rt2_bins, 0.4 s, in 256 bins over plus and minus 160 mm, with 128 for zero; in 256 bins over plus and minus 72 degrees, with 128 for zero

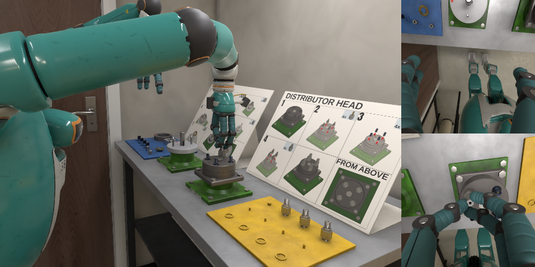R 560 -41 131, 0 1 -100, -8 -100 -1, 0, tips 0 -8 145, 12 10 146, -12 1 143. L 432 173 275, 0 0 -100, 0 -100 0, 126, tips 0 75 145, 12 -74 147, -12 -74 147. Base. Camera 109 -726 355, 48 85 -23, 87 -49 2

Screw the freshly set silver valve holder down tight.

0 129 129 129 129 128 99 255 128 128 128 128 128 128 128 128 128 128 128 128 128 128 128 0 128 128 128 128 128 128 128 128 128 128 128 128
